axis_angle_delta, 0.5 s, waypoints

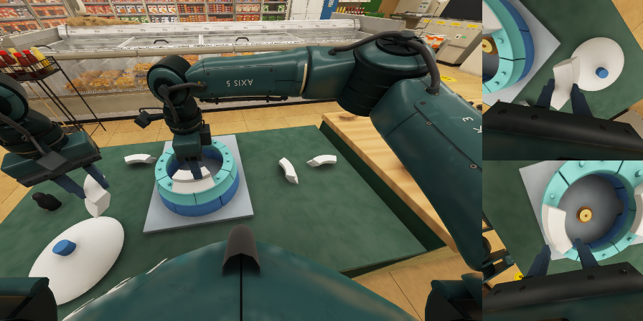R 387 112 176, 1 1 -100, 99 17 1, 49. L 319 336 178, -1 0 -100, -64 77 0, 32. Base. Head 0 46. Camera 109 1 481, 70 0 -72, 0 -100 0

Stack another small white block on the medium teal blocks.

right position: 5.3 -13.5 -1.7; rotation: -0.58 0.81 0.03 0.5; gripper: 5.4
left position: 7.1 -9.9 1.7; rotation: 0.47 -0.88 -0.01 0.4; gripper: 0.0
base: 0.0 0.0 0.0
